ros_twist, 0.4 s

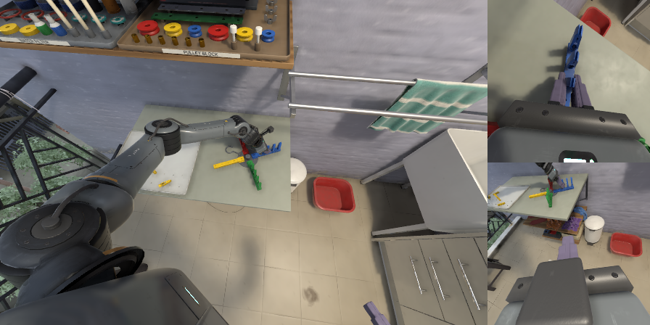R 310 -327 229, 49 76 -43, 84 -55 0, 0. L 655 238 39, 44 -30 -85, -56 -83 0, 16. Base. Camera 209 40 807, 35 29 -89, 63 -77 0

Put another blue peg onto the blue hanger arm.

right_twist: {linear: {x: 0.000, y: 0.000, z: 0.000}, angular: {x: 0.00, y: 0.00, z: 0.00}}
right_gripper: {position: 0.000}
left_twist: {linear: {x: 0.000, y: 0.000, z: 0.000}, angular: {x: 0.00, y: 0.00, z: -0.01}}
left_gripper: {position: 0.028}
cmd_vel: {linear: {x: 0.000, y: 0.000}, angular: {z: 0.000}}
